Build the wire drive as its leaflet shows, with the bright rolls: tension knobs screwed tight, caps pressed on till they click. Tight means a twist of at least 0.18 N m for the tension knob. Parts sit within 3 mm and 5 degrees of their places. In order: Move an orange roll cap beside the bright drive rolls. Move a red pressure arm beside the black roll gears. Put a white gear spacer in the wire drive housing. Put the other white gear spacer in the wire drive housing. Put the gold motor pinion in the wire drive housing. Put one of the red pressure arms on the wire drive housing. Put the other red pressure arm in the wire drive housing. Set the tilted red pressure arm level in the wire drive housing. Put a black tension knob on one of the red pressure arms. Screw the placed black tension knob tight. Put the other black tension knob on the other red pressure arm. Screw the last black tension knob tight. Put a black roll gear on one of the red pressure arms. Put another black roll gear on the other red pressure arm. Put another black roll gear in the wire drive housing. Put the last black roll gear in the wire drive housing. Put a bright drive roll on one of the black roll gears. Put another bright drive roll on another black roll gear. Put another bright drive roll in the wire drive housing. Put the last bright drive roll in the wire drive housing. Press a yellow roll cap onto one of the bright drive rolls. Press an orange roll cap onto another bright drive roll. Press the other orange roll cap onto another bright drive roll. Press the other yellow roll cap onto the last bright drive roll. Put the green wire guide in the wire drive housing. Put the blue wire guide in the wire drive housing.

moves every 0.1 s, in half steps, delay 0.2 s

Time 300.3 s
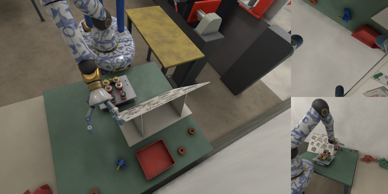C558 R475640299539548421590500544130t500427647i563536646m437537646e422546392

R465474540t500503499i496498500m503498500e478478554
R472486521503500499500t500508499i491495500m508495500e473494531
R478502490506502494500t500512500i489494500m511493500e474512501
R482512471512506488500t500510500i489494500m511494500e472522488
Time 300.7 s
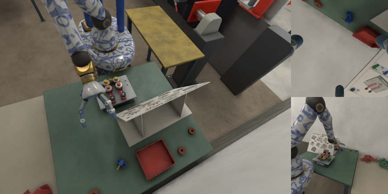C558 R468635305538548421590500544128t500428647i562536647m438536646e419542401

R481514468517510482500t500507500i489493500m511494500e470526485
R482512471521514480500t500504500i489494500m511494500e470524485
R485512470525516480500t500505500i489494500m511494500e474524485
R489512471526518478500t500507500i489494500m511494500
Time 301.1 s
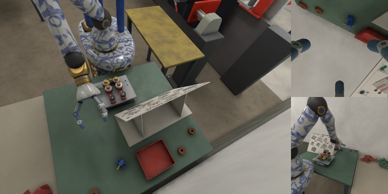C558 R463637301539551424591489539100t500440646i549528646m451529646e413546400

R489512471525518477500t500509500i490494500m510494500
R489512471524518479500t500509500i490494500m510494500
R491514472525518480500t500510500i490494500m510494500
R493514473525520480500t500512500i496497500m504497500
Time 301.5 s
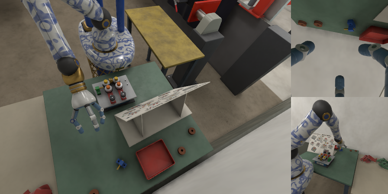C558 R460640294539559430591465522072t500449646i535520646m465521646e408552395

R496514472524520482500t500512500i496498500m504497500
R497514470524522482500t500512500i498499500m503498500
R498516471524522482500t500502500i495497499m505497499
R503516471526522483500t500507498i486492496m514492496
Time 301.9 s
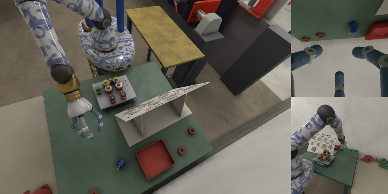C558 R459644288539566436586450501051t500463646i528516646m472516646e410555389

R504516472525522485500t500503500i499500500m500500501
R506516474523522484500t500507499i496497499m505497499
R508516475523524484500t500500501i507504502m494504502
R511516474525524485500
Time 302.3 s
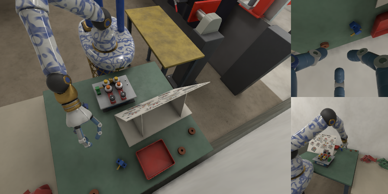C558 R460648282539573443577441477036t500470646i521512645m479512646e415558383

R514516476524524486500
R516516477524526486500
R519516479524526486500
R521516480523526488500
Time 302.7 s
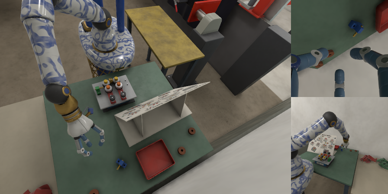C558 R462652278538578450565439455043t500470646i525515646m475515647e421561377

R522516483525526489500
R522516485525526489500
R525516485525526489500
R526516487524528491500
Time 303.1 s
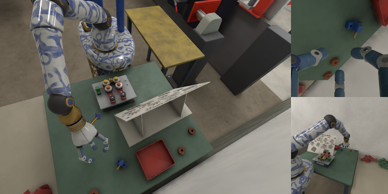C558 R466656274538583458549444433044t500470646i526515646m475515647e429565371

R528514488524528491500
R528514488524528491500
R528512488523528492500
R530512492523528492500
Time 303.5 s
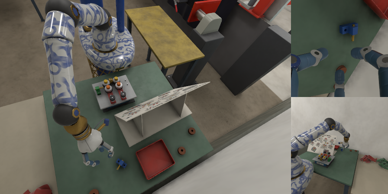C558 R472659271537587467529456415044t500470646i526515646m475515647e438570366

R532512493523528492500
R534514494519524495500
R535514495516520496500
R532510498511514497500
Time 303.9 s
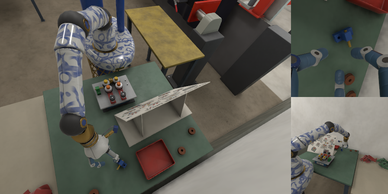C558 R479663269536590477506473404044t500470646i526515646m475515647e448579360

R523508500505508499500
R512504500
R504502500
hold
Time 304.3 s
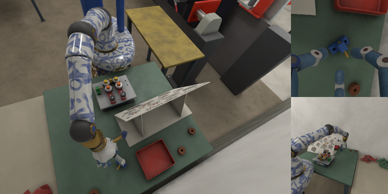C558 R485665269535591480497480402044t500470646i526515646m475515647e451582359

hold
R506510497500502500500
R512522495
R516532493500502500500
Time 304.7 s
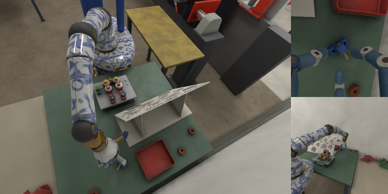C558 R486666269535591480496480402044t500470646i526515646m475515647e452583359

R516536493
R516536493
R513530494
R507520495
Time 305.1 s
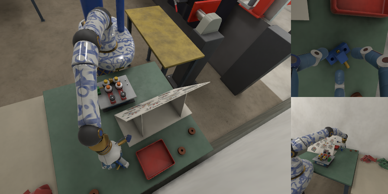C558 R489674267535591480496480402044t500470646i526515646m475515647e455590357

R504514498
hold
hold
Rt500502500i498499500m502498500
